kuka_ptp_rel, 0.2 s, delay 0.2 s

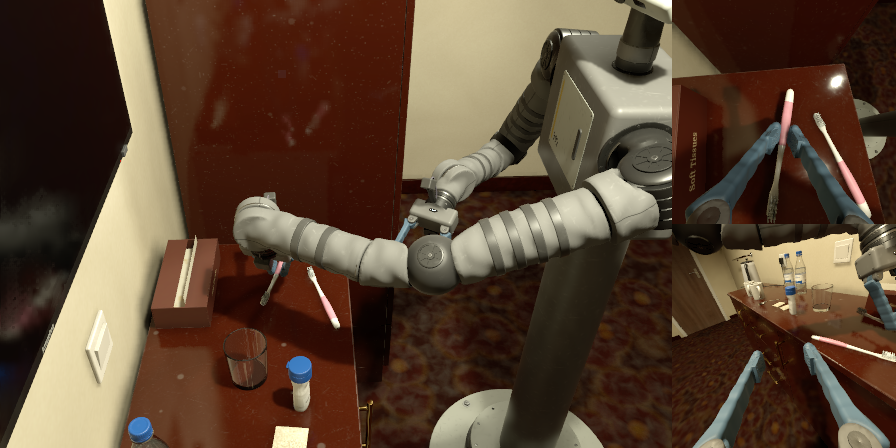R joints 5 30 -46 128 -159 41 -17, 397 66 87, 47 83 -31, 87 -50 0, 62. L joints 67 10 -62 44 -123 95 -106, 670 22 48, -7 -49 -87, -98 22 -5, 11. Camera 538 1072 998, 0 -78 -62, -100 0 0

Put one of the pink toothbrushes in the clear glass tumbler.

L: PTP_REL {A1 5.00, A2 5.11, A3 -4.71, A4 7.16, A5 -2.50, A6 1.17, A7 -7.50}
L: GRIP(9.7)
